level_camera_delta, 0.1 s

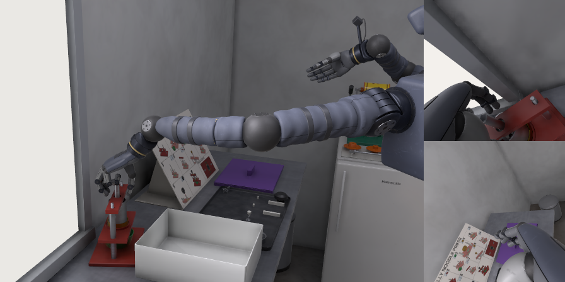R 357 207 1540, -92 38 -6, 6 30 95, 96, tips 15 -12 123, 21 106 124, 4 106 125, -13 107 122, -28 104 102. L -251 527 1180, -1 100 1, 100 1 3, 46, tips 15 -16 124, 24 -77 125, 6 -77 126, -10 -40 65, -22 -40 57. Base. Camera 711, 1 30 95, 100 -4 0

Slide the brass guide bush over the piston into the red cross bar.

R501500500t500500500 L500461499500500500501t500500500i500499500m500500500r500500501l500500502 B500500500
